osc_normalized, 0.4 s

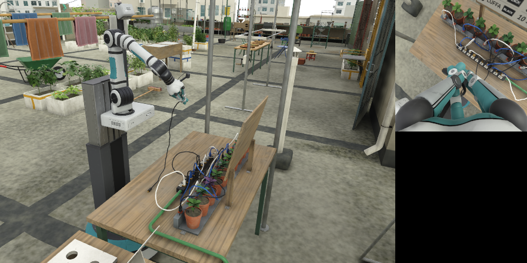R 503 23 464, 41 47 -78, -22 -78 -58, 15, tips 0 11 141, 3 20 144, -13 9 141, -16 -10 144, 4 -3 146. Base. Camera 1231 -1438 983, -37 84 -40, 91 42 3

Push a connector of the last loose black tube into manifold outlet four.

[-0.042, 0.512, -0.460, 0.256, 0.099, 0.096, 0.15, 0.000, 0.000, 0.000, 0.000, 0.000, 0.000, 0.000, 0.000, 0.000, 0.000, 0.000, 0.000, 0.000, 0.000, 0.000, 0.000, 0.000, 0.000]
